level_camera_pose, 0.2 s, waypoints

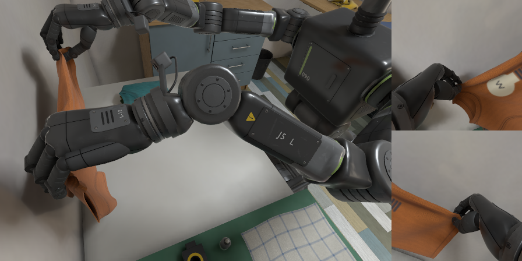R -278 262 418, -54 81 -22, -75 -58 -30, 0, tips 16 43 122, 21 58 125, 4 56 124, -13 53 121, -27 55 109. L -164 261 137, -54 81 -22, 75 59 30, 0, tips 18 -48 122, 23 -61 127, 3 -54 125, -12 -50 122, -27 -52 109. Base. Camera 1364, 6 77 64, 100 -7 0
R430566354446581478425442470000t500500500i500500500m500500500r500500500l500500500 L459565284446581478575559530000t500500500i500500500m500500500r500500500l500500500 B500500500

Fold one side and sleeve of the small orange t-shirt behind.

R431568355t501508497i500492497m500498499 L460568285t500490496i498515495m501503498
